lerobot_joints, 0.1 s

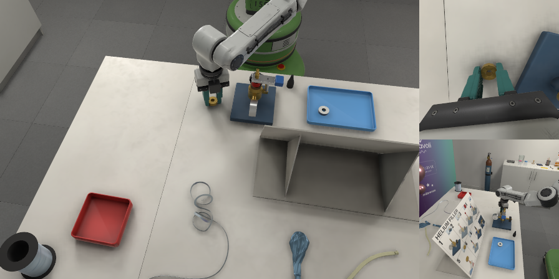R joints -37 48 87 68 -50 -77 -60, 813 -73 18, 0 0 -100, -43 90 0, 29. Torso joints 543. Base. Camera 1488 98 829, -54 -15 -83, -22 97 -3
{"j1.pos": -36.9, "j2.pos": 48.1, "j3.pos": 87.5, "j4.pos": 68.0, "j5.pos": -49.5, "j6.pos": -77.4, "j7.pos": -60.1, "grip.pos": 31, "t1.pos": 543.4, "forward.pos": 0.0, "left.pos": 0.0, "turn_left.pos": 0.0}

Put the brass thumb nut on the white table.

{"j1.pos": -37.0, "j2.pos": 48.1, "j3.pos": 87.5, "j4.pos": 68.1, "j5.pos": -49.5, "j6.pos": -77.4, "j7.pos": -60.1, "grip.pos": 47, "t1.pos": 543.4, "forward.pos": 0.0, "left.pos": 0.0, "turn_left.pos": 0.0}
